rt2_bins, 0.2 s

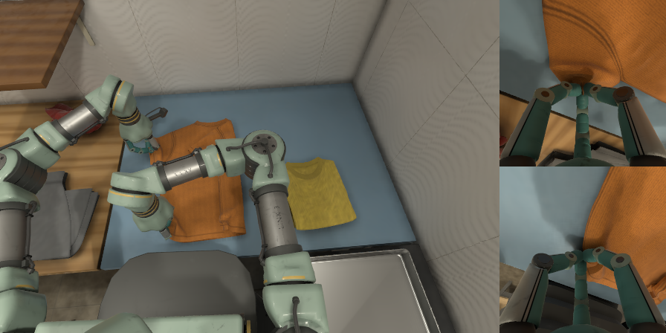R 333 83 20, 0 0 -100, 5 -100 0, 0, tips 0 -7 143, 7 3 143, -7 1 143. L 593 169 33, 0 0 -100, -44 -90 0, 0, tips 0 9 144, 7 -5 143, -6 -4 143. Base. Camera 93 -147 729, 52 -1 -86, -3 -100 0

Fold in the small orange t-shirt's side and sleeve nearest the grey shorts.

0 128 125 132 134 129 128 208 128 128 128 128 128 128 128 128 128 128 122 136 133 123 128 208 128 128 128 128 128 128 128 128 128 128 128 128
